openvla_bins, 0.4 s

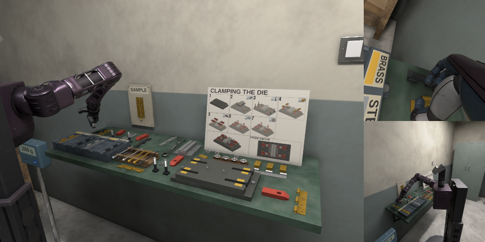R -526 40 1354, 5 95 29, -54 -22 81, 15, tips 14 20 91, 14 59 91, 5 37 62, -8 34 55, -18 33 50. Base. Camera 469, -5 -95 -29

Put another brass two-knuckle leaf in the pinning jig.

146 123 154 125 79 113 50 128 128 128 128 128 128 128 128 128 128 128 128 128 128 128 128 128 128
